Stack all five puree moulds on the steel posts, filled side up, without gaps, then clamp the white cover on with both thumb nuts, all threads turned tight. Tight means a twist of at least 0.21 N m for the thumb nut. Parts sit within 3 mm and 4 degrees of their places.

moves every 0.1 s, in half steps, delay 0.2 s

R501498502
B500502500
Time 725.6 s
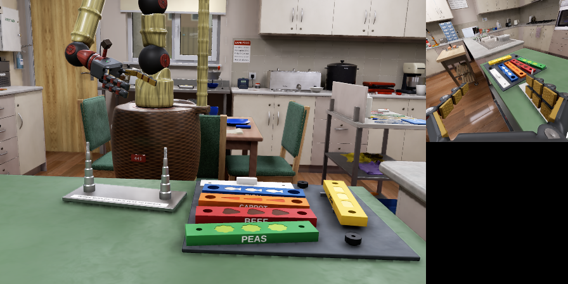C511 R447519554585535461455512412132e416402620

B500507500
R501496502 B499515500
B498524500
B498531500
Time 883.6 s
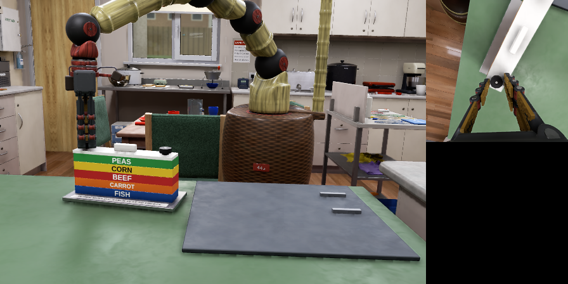C511 R418550500500600500550500413037e490442568

R503496503499378502500
R505496503501378502500
R502494501500378500500
R502496501500378500500
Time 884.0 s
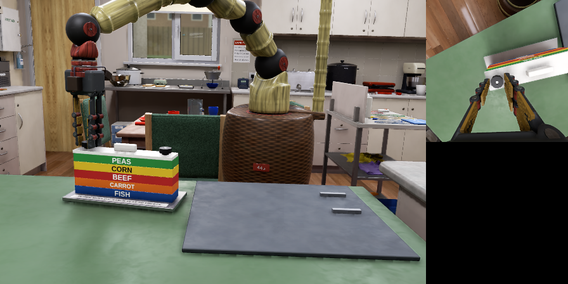C511 R418550500500600500596500471037e490442568

R502496501500378500500
R502496501501378502500
R502496501499378502500
R502496501499378502500
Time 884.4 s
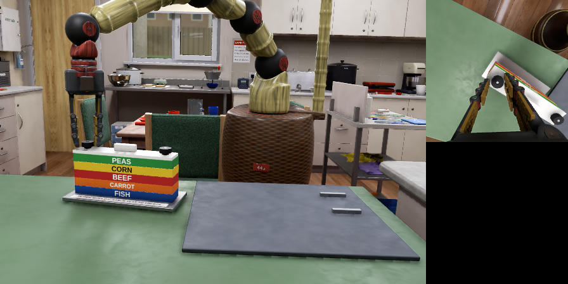C511 R418550500501600500585500552037e490442568

R503496503500378500500
R503494503501376502500
R502496501501382502481
R504496501500412500500
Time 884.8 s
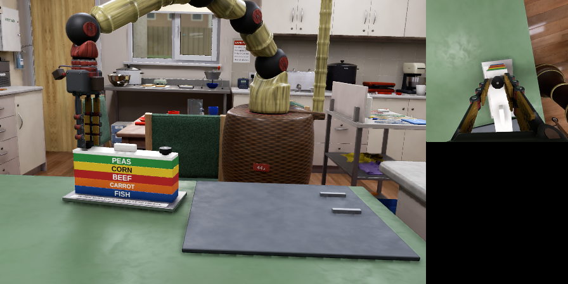C511 R418550500500600500506500600037e490442568

R504496501500448500500
R502494501498488501500
R503494503498522501500
R503496503500566500500
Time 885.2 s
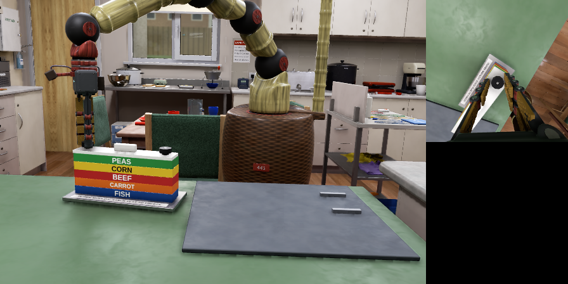C511 R418550500500600500456500590036e490442568

R504496501500602500500
R504496501499620498500
R504496501499622498500
R504496499499622498500
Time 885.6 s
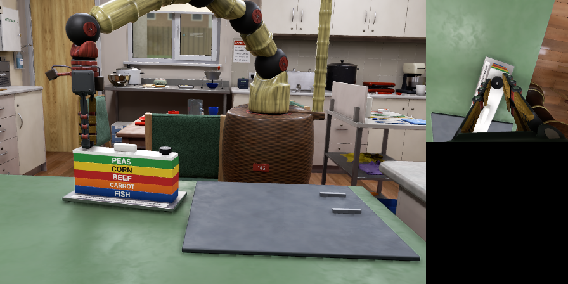C511 R418550501500600500492500600029e490441568

R504496499500622500500
R504496499499624498500
R503496497499624498500
R503496497499622498500
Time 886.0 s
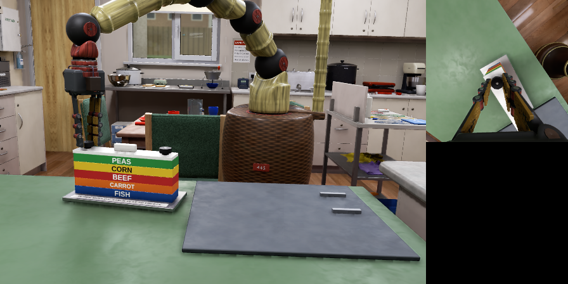C511 R418550501500600500570500572028e490442568

R503496497498622499500
R503496497498622499500
R501496498498624499500
R501496496498624499500
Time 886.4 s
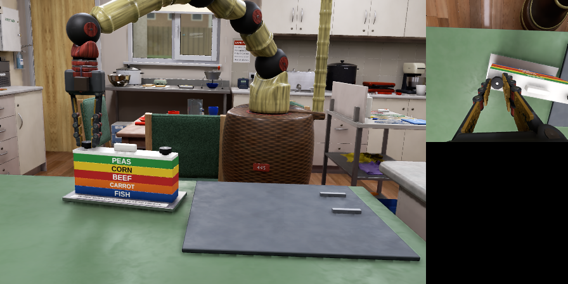C511 R419550501500600501599500484028e490442568

R501496496498624499500
R501496496498622501500
R499496496498622501500
R499496498498622501500
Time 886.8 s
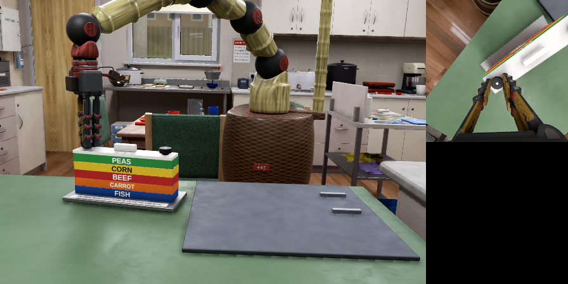C511 R419550501500600501562501421028e490442568

R499496498498624501500
R499496498498624501500
R499496498499622502500
R500496500499622502500
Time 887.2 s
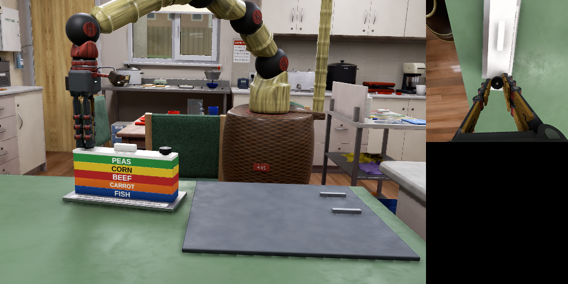C511 R419550501501600501481501402028e490442568

R500496500498622501500
R500496500498624501500
R501496502500624500500
R501496502500622500500
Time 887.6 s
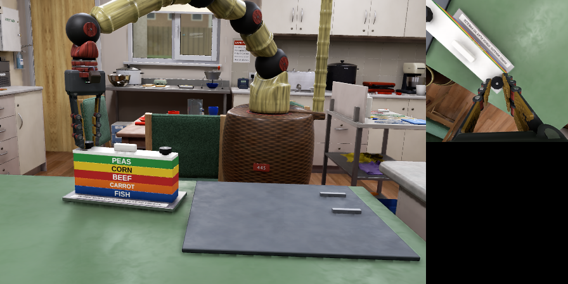C511 R419550500501600500414501449028e490442568

R501496502500616500510
R501496502500588500509
R502496501500556500500
R502496501500526500500
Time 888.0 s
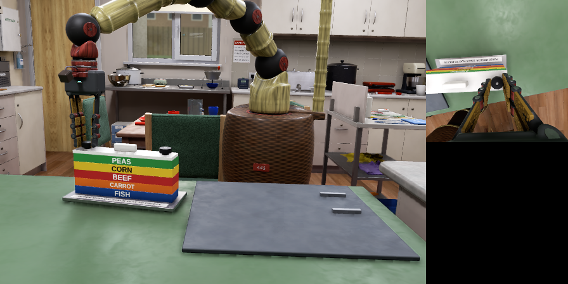C511 R419551500500600500408500538028e490442568

hold
hold
hold
hold
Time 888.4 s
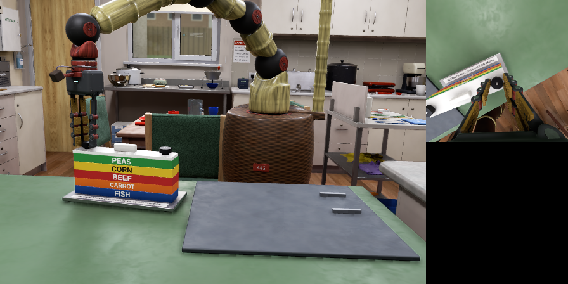C511 R418551500500600500416500554036e490442568

hold
hold
R503496503500486500500
R503496503500468500500
R502496501500432500500
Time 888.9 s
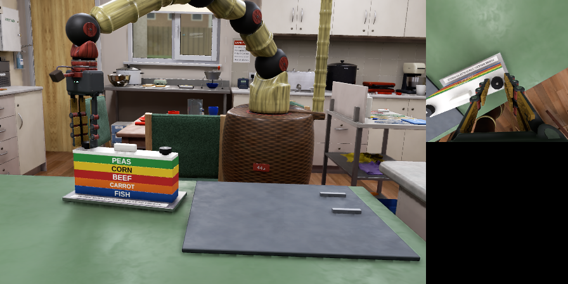C511 R418551500500600500414500551037e490442568

R502494501500400500500
R502494501501382502500
R503496503499378502500
R505496503500378500500
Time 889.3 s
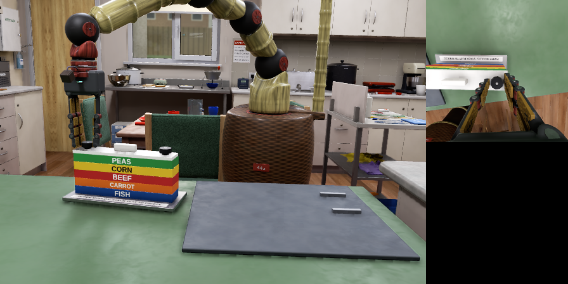C511 R418550500500600500400500503037e490442568

R503496503500378500500
R502494499500378500500
R502496501500378500500
R502496501501378502500
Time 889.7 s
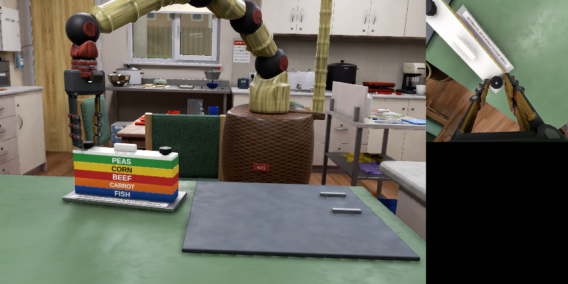C511 R418550500500600500432500427037e490442568

R503496503499378502500
R503496503498378501500
R502494501500378500500
R502496501501378502500
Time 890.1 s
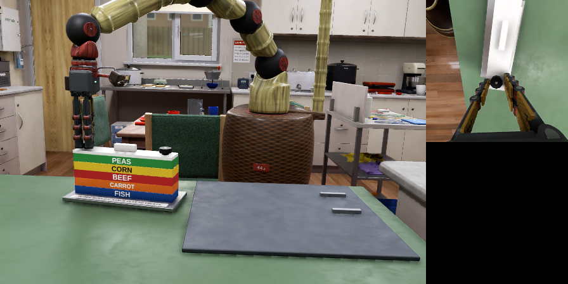C511 R419550500500600500520500402037e490441568

R502496501501378502500
R503496503501378502500
R502494501501378502500
R502496501500378500500
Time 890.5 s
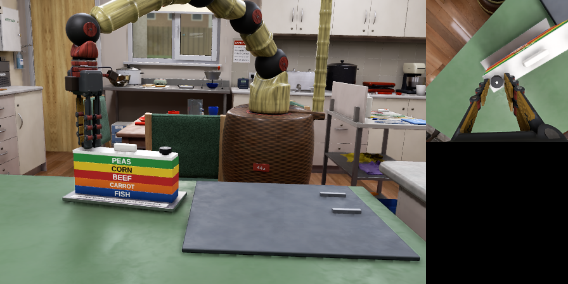C511 R418550500500600500587500451037e490442568

R504496501500378500500
R502496501500378500500
R502496501499376502500
R502496501499376502500
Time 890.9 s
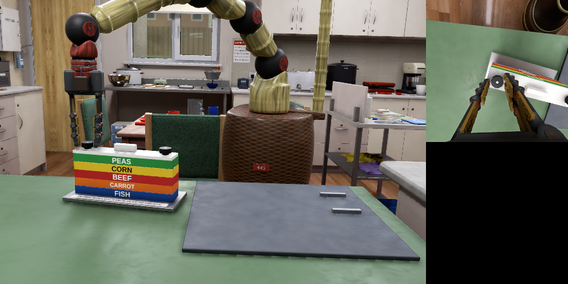C511 R418550500500600500594500533037e490442568

R503496503501378502500
R503494503501378502500
R502494501500378500500
R504496501500378500500
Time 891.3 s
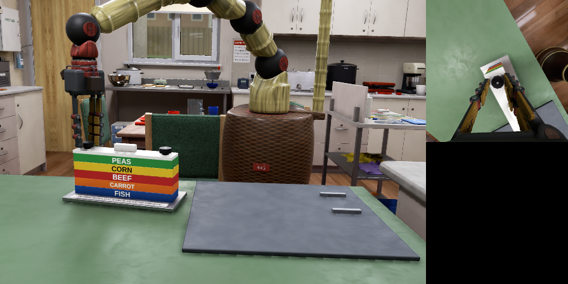C511 R418550500500600500547500588037e490442568

R502496501500384500481
R502496501499412502500
R502496501498448501500
R505496503500486500500
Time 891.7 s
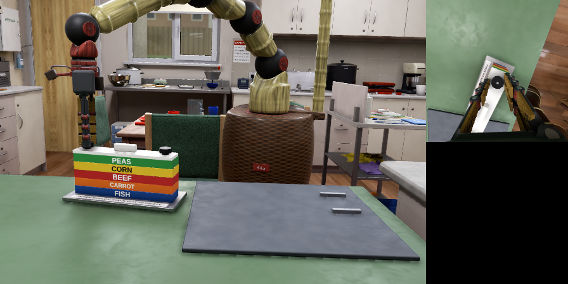C511 R418550500501600500467500594037e490442568

R503496503500518500500
R502496501500562500500
R504496501500598500500
R504496501500618500500
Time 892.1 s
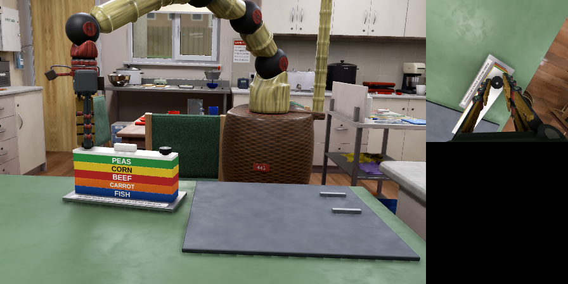C511 R418550501500600500463500593029e490442568

R504496501500622500500
R504496501499622498500
R504496499499622498500
R504496499499622498500
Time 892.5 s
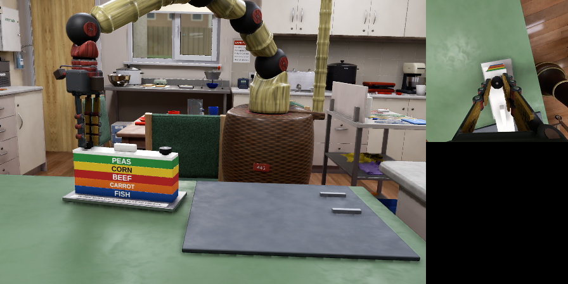C511 R418550501500600500542500591028e490441568

R504496499499622498500
R503496497499622498500
R503496497499622498500
R503496497498622499500
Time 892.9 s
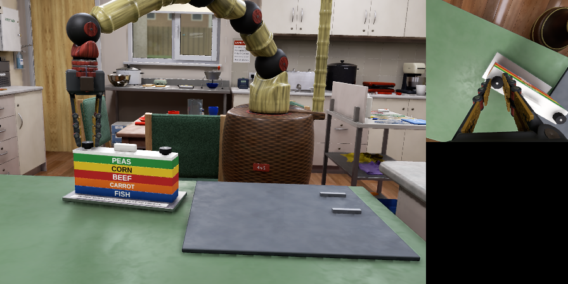C511 R418550501500600500596500529028e490441568

R503496497498622499500
R501496498498622499500
R501496498498622499500
R501496498498622499500
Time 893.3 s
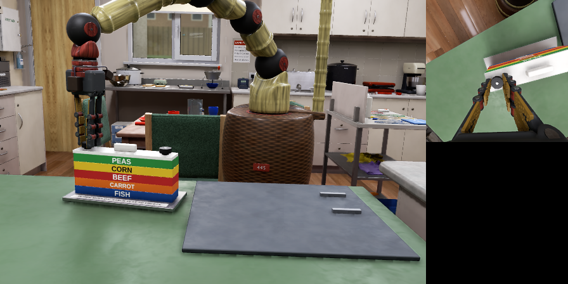C511 R419550501500600501585501448028e490442568

R501496498498622501500
R499496498498622501500
R499496498498620501500
R499496498498608501500
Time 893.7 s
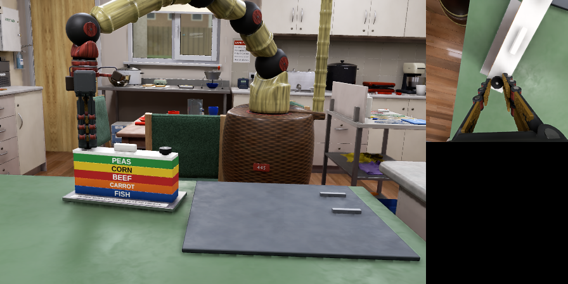C511 R419550501500600501518501402028e490442568

R499496498498596501500
R499496498498590501500
R500496500499588502500
R500496500499588502500
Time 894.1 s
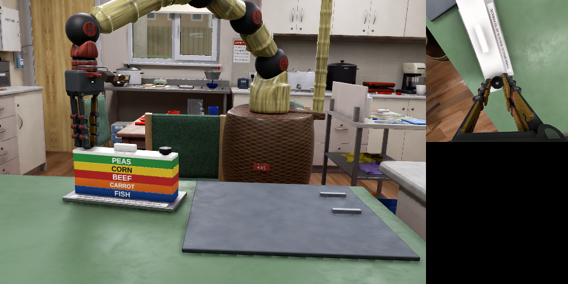C511 R419550501501600501442501418028e490442568

R500496500500588500500
R500496500498588501500
R500496500500582500500
R501496502500556500500
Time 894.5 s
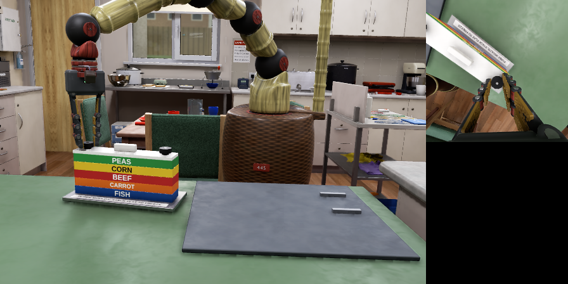C511 R419550500501600501409501458028e490442568

Re499520498
hold
hold
hold
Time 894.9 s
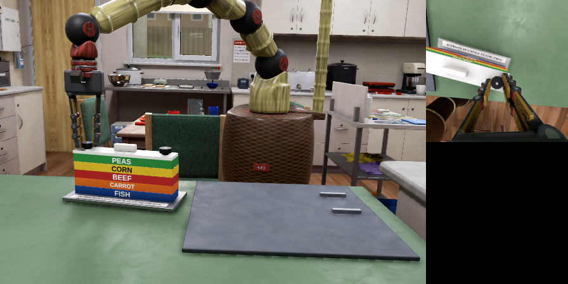C511 R419550500501600500401501488028e490442568

R501494502501502502516
hold
hold
R502496501498502501500
R505496503
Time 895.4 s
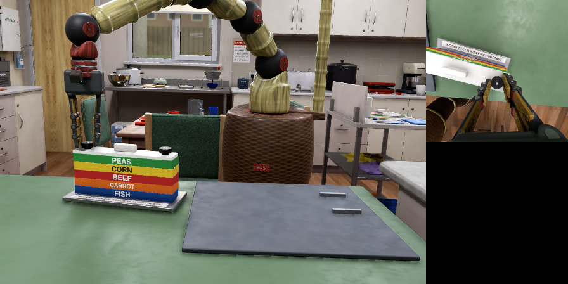C511 R418550500500600501401500488031e490443568

hold
hold
hold
R502476501
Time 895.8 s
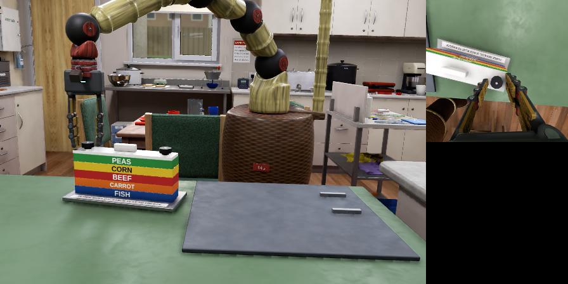C511 R418550500500600500401500489044e490442568

R502452501
R502420501
R505408503
R502410501
R502428501
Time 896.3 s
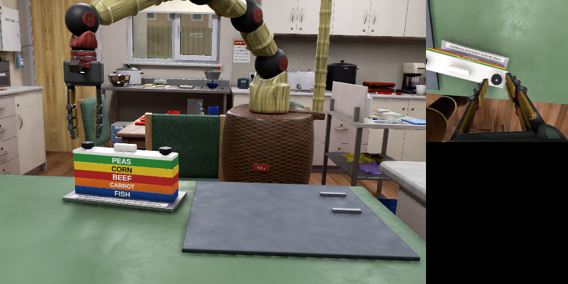C511 R418543500500600500401500489044e492439569

R503458503
R502474501
R502488501
hold
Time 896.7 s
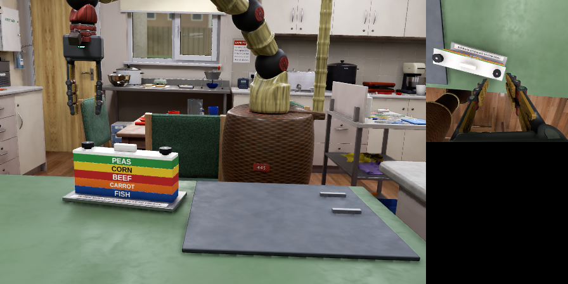C511 R418528500500600500401500489044e493434571

hold
hold
hold
hold
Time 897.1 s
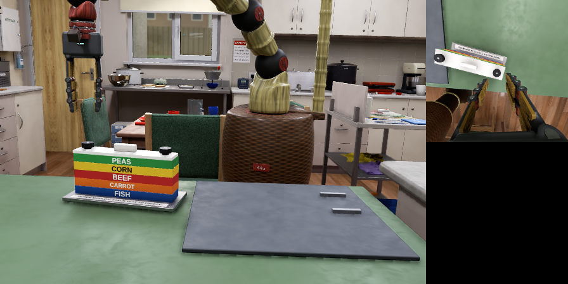C511 R418527500500600500401500489044e494434571

hold
hold
hold
hold
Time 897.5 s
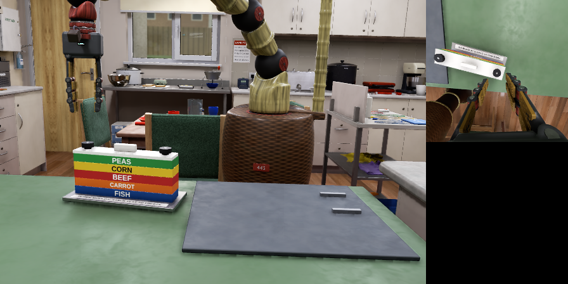C511 R418527500500600500401500489044e494434571

hold
hold
hold
hold
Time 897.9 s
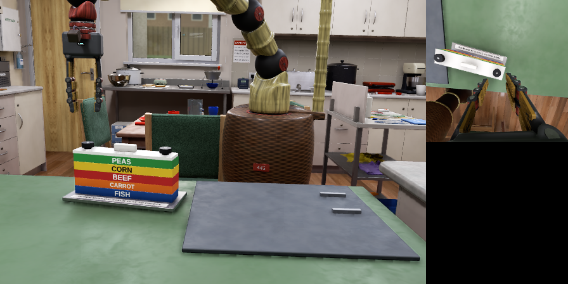C511 R418527500500600500401500489044e494434571

done
